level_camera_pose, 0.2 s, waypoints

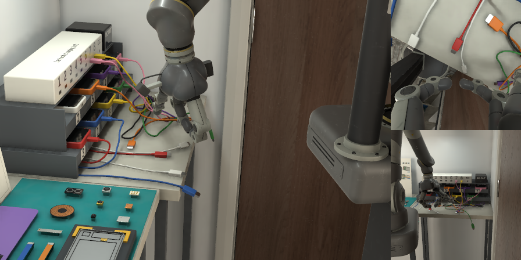R 14 521 1207, 17 98 13, -41 -5 91, 15, tips 0 -20 158, 30 125 157, 0 18 160, -30 125 157. Base. Camera 1415, 2 39 92, 100 -4 0
R503630552517598513459495591015t500500500i500500500m500500500r500500500 B500500500

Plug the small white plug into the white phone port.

R503631552514598514450495586005t500505500m500495500
